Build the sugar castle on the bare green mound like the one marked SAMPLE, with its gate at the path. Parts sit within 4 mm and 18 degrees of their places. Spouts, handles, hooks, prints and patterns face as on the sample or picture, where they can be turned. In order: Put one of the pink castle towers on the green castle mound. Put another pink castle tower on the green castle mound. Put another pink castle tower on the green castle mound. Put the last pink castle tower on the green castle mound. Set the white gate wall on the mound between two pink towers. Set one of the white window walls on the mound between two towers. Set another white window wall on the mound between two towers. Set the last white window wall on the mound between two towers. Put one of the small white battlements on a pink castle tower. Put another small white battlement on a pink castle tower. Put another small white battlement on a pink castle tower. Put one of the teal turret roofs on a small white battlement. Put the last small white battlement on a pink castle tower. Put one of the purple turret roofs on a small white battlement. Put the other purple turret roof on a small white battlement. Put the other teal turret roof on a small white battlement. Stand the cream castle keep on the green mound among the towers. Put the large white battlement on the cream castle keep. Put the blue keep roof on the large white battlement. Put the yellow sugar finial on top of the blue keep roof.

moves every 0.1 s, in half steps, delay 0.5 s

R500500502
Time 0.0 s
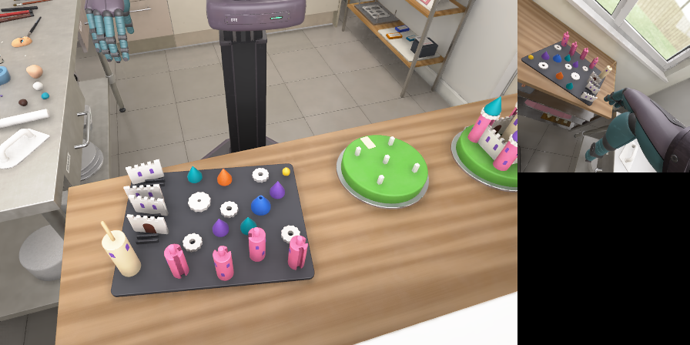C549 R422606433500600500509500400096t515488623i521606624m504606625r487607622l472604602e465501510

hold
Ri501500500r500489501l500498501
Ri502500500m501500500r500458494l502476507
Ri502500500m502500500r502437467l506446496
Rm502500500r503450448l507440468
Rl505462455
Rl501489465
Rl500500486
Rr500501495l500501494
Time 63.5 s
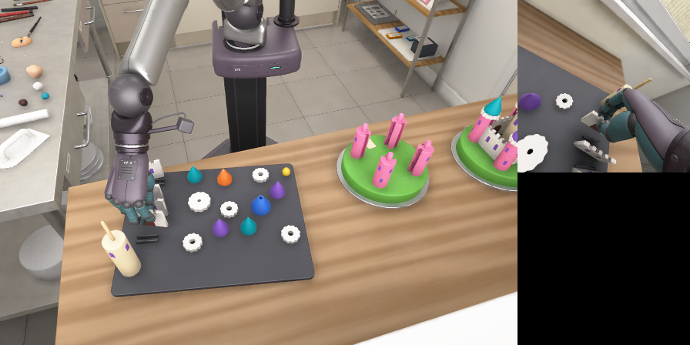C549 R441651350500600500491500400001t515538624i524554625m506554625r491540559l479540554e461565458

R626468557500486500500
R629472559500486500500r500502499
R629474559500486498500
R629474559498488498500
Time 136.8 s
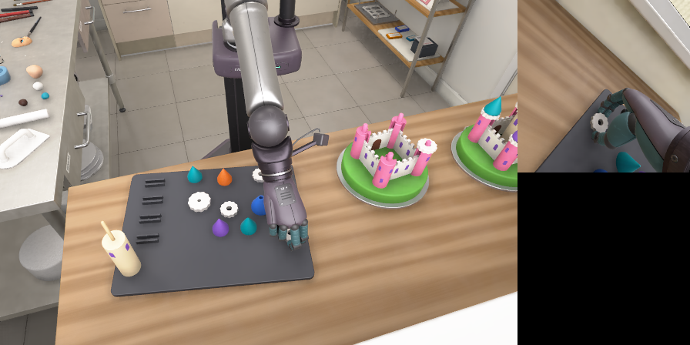C549 R512668347500600500530500405036t515518625i524570626m506569626r490540566l478539559e486572447

R511454513498498500500l501501498
R526434528498496500500t501510498i499494499m499496499r500500497l500501498
R547424547500494500500l500500498
R567422565500492500500r500501497l500500498
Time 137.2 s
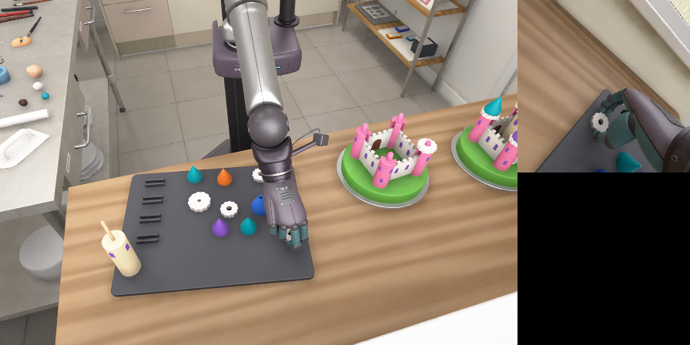C549 R512668347500600500530500405034t515521625i524570626m507570625r490540563l479539556e486572447

R584426580500492500500m500496499l500501498
R593432592500492500500
R599438595500492500500
R599440597502492500500r500501499
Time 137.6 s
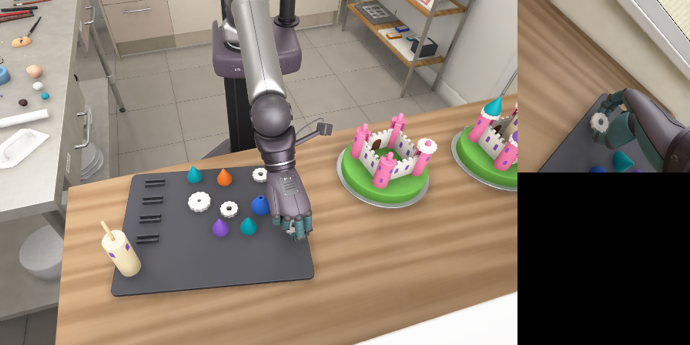C549 R516660350500600500531500405035t515520624i524570626m506570625r490540559l479540554e488566452

R599442597502492500500
R599442597500492498500
R599442597500490498500
R599442597500490500500
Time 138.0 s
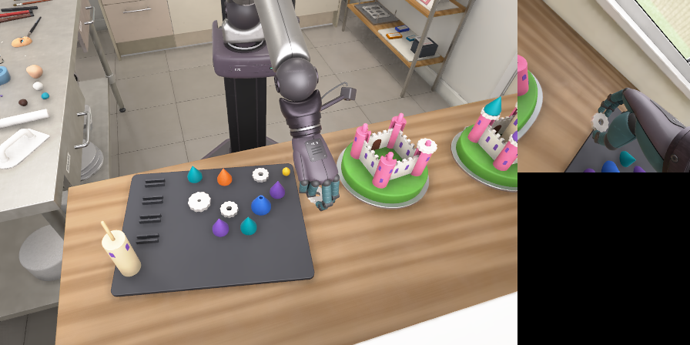C549 R530649363500600499536500407035t515520624i524570626m506570625r490541557l478541552e494556464

R599442597502490500500
R599444599500492500500
R597450597500492500500
R597460597500492500500
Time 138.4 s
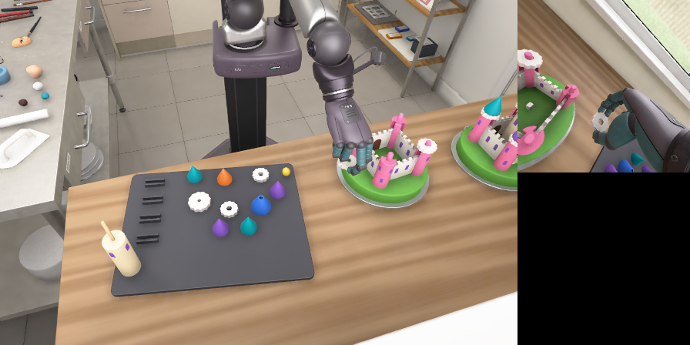C549 R547640378500600499540499408035t515520624i524570626m506570625r490542557l478541552e500550476

R589480590500492500500
R576504577502492500500
R554526556
R532534534
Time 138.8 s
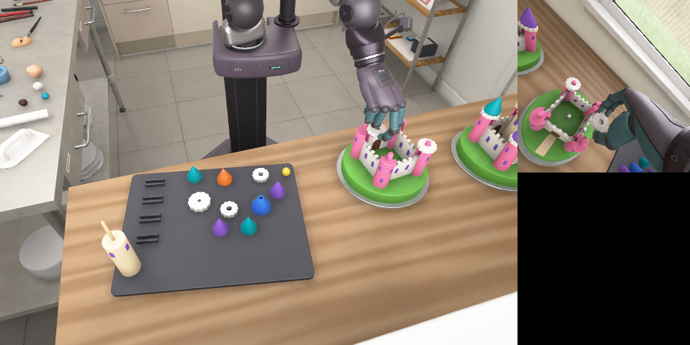C549 R564631394500600499544499410035t515520624i524570626m506570625r490542557l478541552e504546486

R515532517
hold
hold
hold
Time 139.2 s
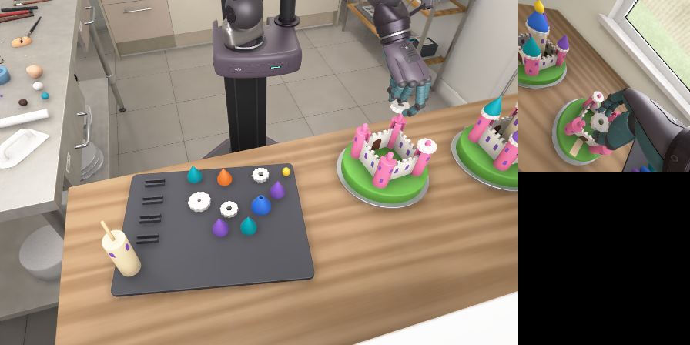C549 R577630406500600500548500412035t515520624i524570626m506570625r490542557l478541552e507545491

hold
hold
hold
hold
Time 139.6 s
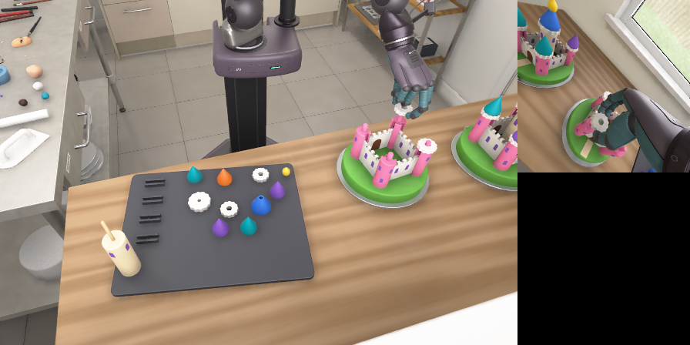C549 R579634408500600500548500413035t515520624i524570626m506570625r490542557l478541552e509546491

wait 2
R498504502
R498510502498500500500
R498518502
R498524502
R498528502
R496528502
R498524502
R498518502
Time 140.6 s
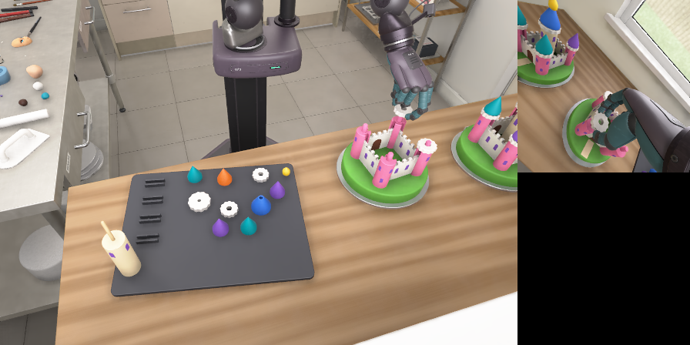C549 R580636408500600500548500413035t515520624i524570626m506570625r490542557l478541552e510546491

hold
hold
hold
hold
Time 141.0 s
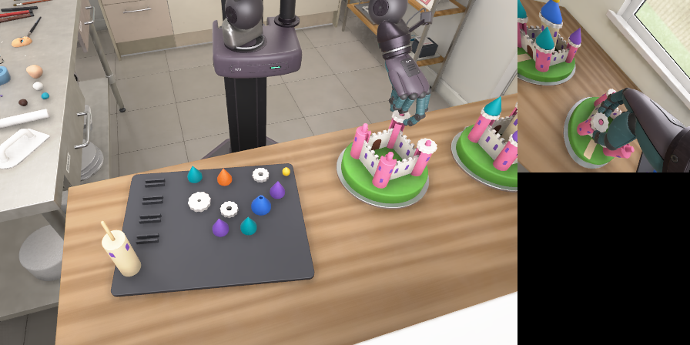C549 R580640408500600500549500413035t515520624i524570626m506570625r490542557l478541552e511547490

hold
Rt501505499i500497499m500498499
Rt500501500i500500501m500500501
Rt500498500i500502500m500502500
Rt500496500i500504500m500505500
Rt500492500i500511499m500510499r500499502l500499502
Rt500494500i500509500r500500504l500499504
Rt500498500m500505500r500499503l500499503
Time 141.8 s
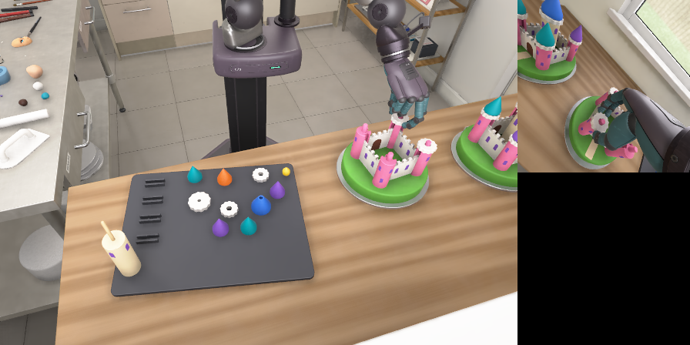C549 R580642408500600500548500413037t515519624i524571626m506571626r490542557l478541552e512547489

Ri500501500r500499506l501498503
R496488500l501498503
R496472500r500500504
R488452499500504500500l500500502
R474436496500506500500r500500501
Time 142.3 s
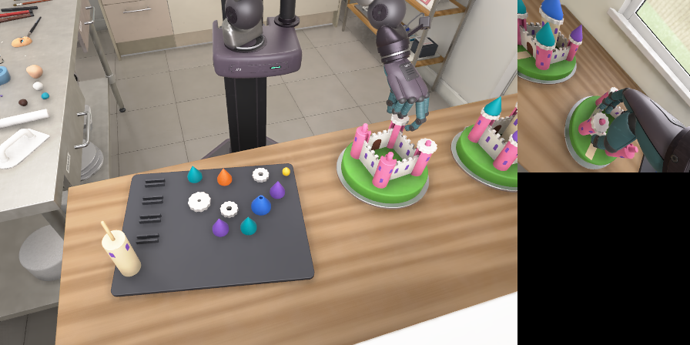C549 R580642408500600500549500413053t515512624i524581626m506580625r490541560l478540555e512547489

R447436490500512500500r500500501
R412452480500514500500l500501501
R386478474500516500500
R369504469500516500500
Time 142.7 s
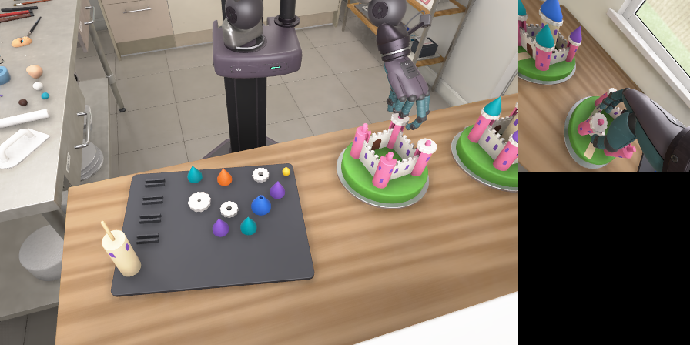C549 R579639408500600500548500412052t515513624i524581626m506580625r490540565l479538558e511547490

R363524468500518500500
R363536470500518500500
R363542470500518500500
R365544469500518500500
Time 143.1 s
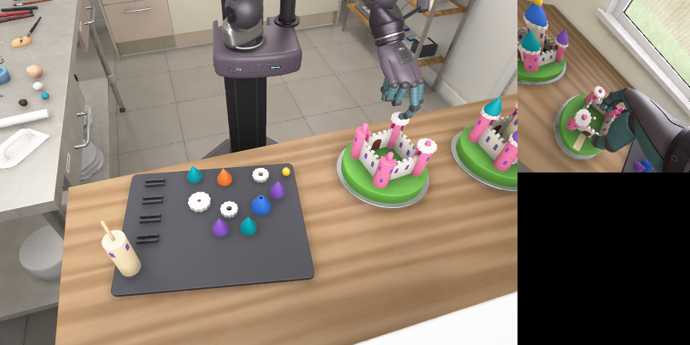C549 R568630405500600500542500409052t515513624i524581626m506580625r490540566l478539559e504544494

R365544467500518500500
R365546467500518500500
R365546469500518500500
R365546469500518500500
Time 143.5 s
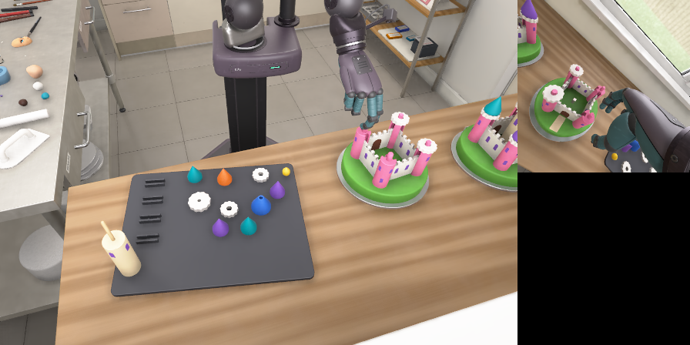C549 R546635400500600500533500406052t515513624i524581626m506580625r490540566l478539559e498542495

R368550471500518500500
R374552471498516500500
R390556476498516500500
R411558482500514500500
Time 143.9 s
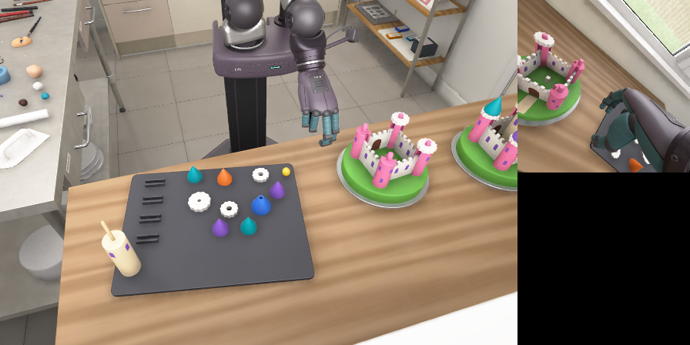C549 R525643395500600500523500403052t515513624i524581626m506580625r490540566l478539559e494542492

R437554488500510500500
R461548493500506500500
R480536497
hold
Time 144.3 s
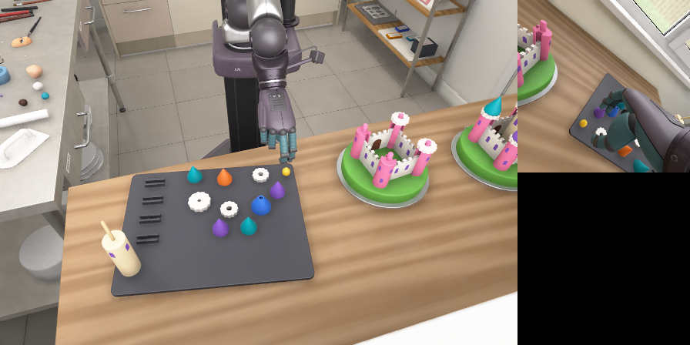C549 R505651390500600500514500401052t515513624i524581626m506580625r490540566l478539559e489544486

hold
hold
hold
hold
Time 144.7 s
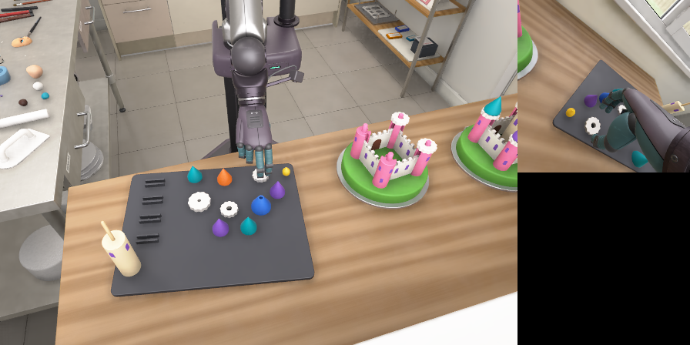C549 R497660389500600500509500400052t515513624i524581626m506580625r490540566l478539559e486547479

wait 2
R498516502
R498534502
R498544502
R500542502
R500528502
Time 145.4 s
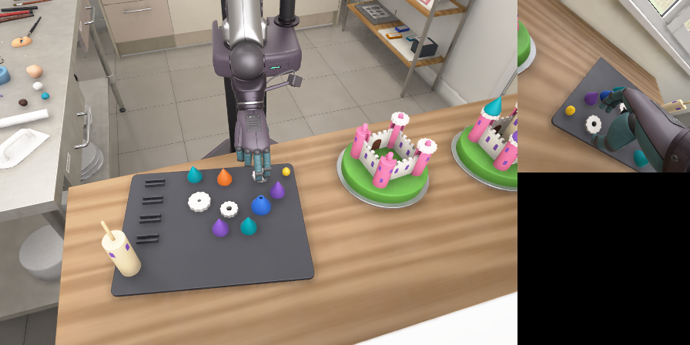C549 R497661389500600500509500400052t515513624i524581626m506580625r490540566l478539559e486547479

hold
R498504502
hold
hold
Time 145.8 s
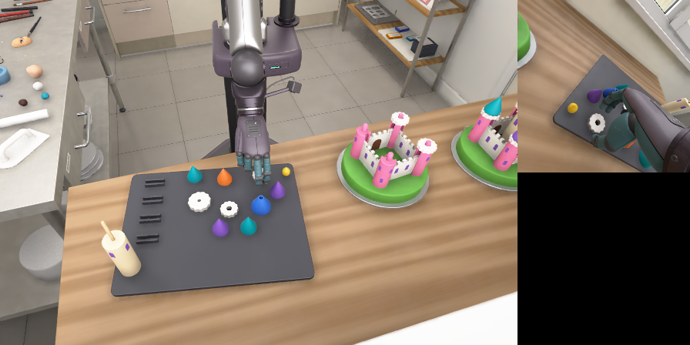C549 R497667389500600500509500400052t515513624i524581626m506580625r490540566l478539559e485549475

Rt500505500i499495500m500495500
hold
Rt500505500i500495500m500495500
Rt500505500i500495500m500495500
Ri500495500m500495500
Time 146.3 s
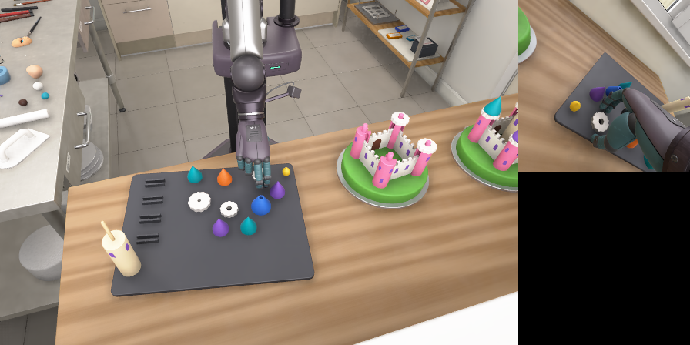C549 R497668389500600500509500400052t515513624i524581626m506580625r490540566l478539559e485550473

Rt500505500i500494500m500495500
Rt500505500i500494500m500495500
Rt500506500i500494500m500495500
Rt500507500i500494500m500495500
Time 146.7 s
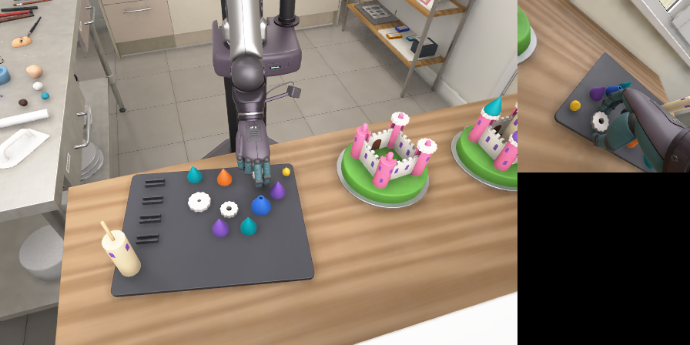C549 R497668389500600500509500400044t515516625i524576626m506574625r490540566l478539559e485550473

Rt500502500i500493500m500501500
Rt500507499i500497499m500498499
Rt501512497i499496498m500496498r500500498l501500498
R500500502t501516497i499495498m500494498r500500497
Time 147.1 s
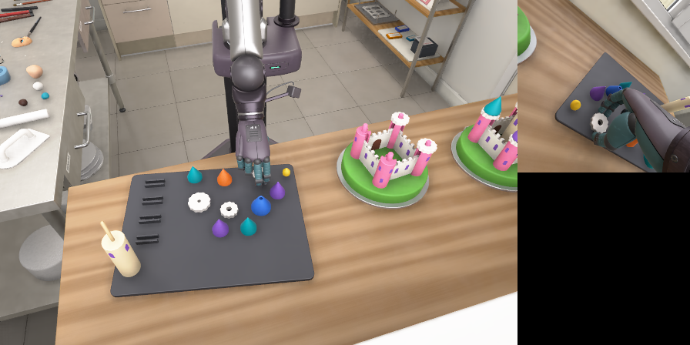C549 R497668389500600500509500400037t515517625i524569626m506568625r490540566l478539559e485550473

R500486502l501500497
R502466500r500500497
R512442499t501510499i499495499m500496499r500500497l500500498
R526426498r500500497l500500498
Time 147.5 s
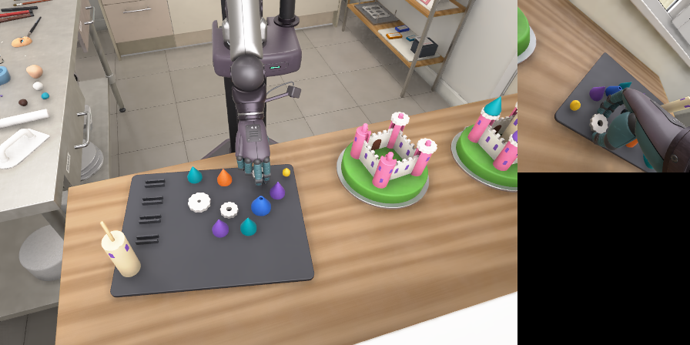C549 R497668389500600500509500400035t515517625i524567626m506568625r490540566l479539559e485550473

R552416494r500500497l500500498
R574412491r500500497l500501498
R597416485
R611424484
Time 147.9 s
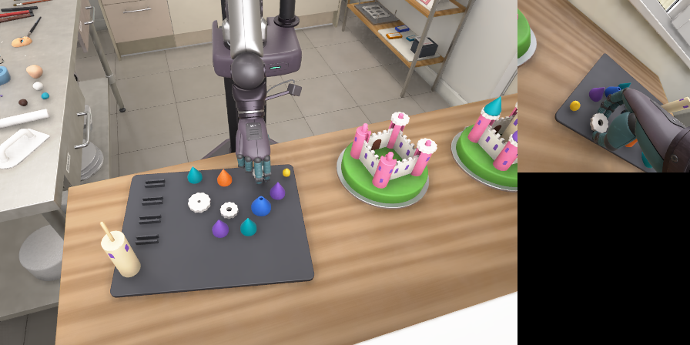C549 R497664389500600500509500400034t515519625i524568626m506568625r490540562l479539556e486548476

R619434484r499501499l500501498
R623440483
R625446481
R627448481r500502499e566518501
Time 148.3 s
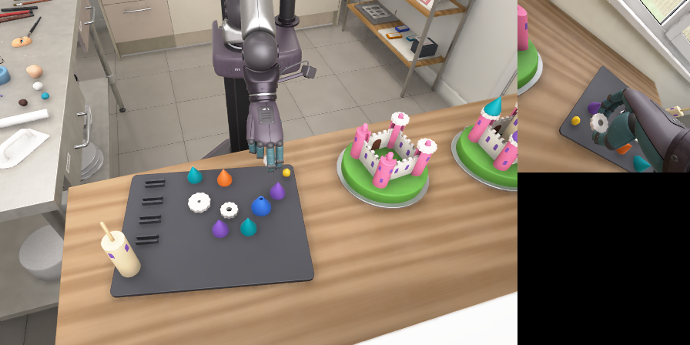C549 R507651387500600500509500400035t515518625i524568626m506568625r491540558l479540553e494545484

R627450481e566520497
R629452483
R625456483
R619464484
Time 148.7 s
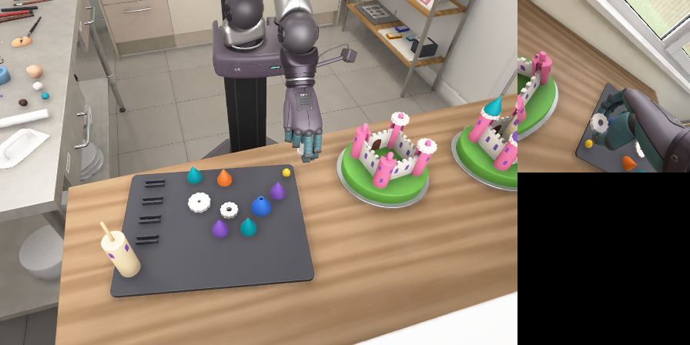C549 R527641383500600500509500400035t515518625i524568626m506568625r490541557l478541552e503546486

R603480487
R585496488
R558512492
R534520496
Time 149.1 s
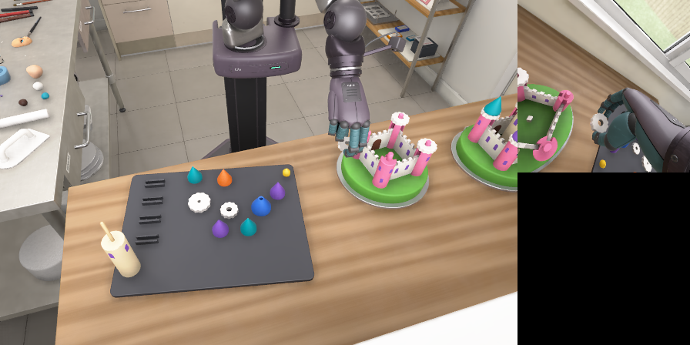C549 R548634380500600500509500400035t515518625i524568626m506568625r490542557l478541551e514550485

R516516499
R504510502
hold
hold
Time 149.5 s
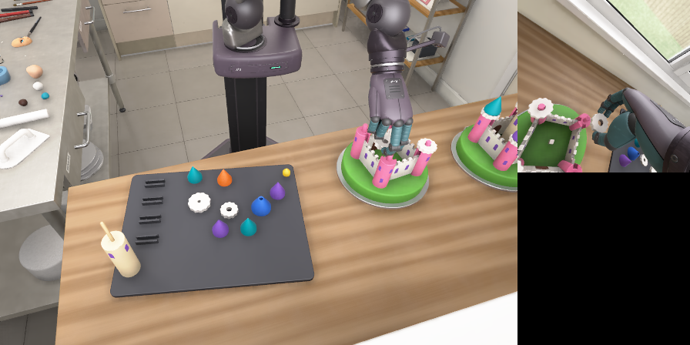C549 R563632377500600500509500400035t515518625i524568626m506568625r490542557l478541551e522554481

hold
hold
hold
hold
